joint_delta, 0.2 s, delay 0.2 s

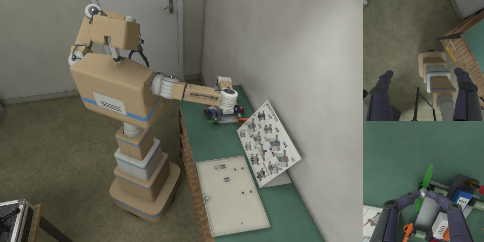R joints 59 77 -77 106 -75 -11 73, 278 -479 79, -1 0 -100, 72 69 -1, 13, tips 0 -15 146, 0 15 146. L joints 125 12 -117 100 -65 29 -94, 383 144 280, 0 0 -100, 0 -100 0, 126, tips 0 75 146, 0 -74 147. Torso joints 620. Base. Camera -794 -727 1293, 60 28 -75, 41 -91 -1

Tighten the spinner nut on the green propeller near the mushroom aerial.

R495499507502499496583487t500515493i500479490 L500500500499500500500500 B500500500
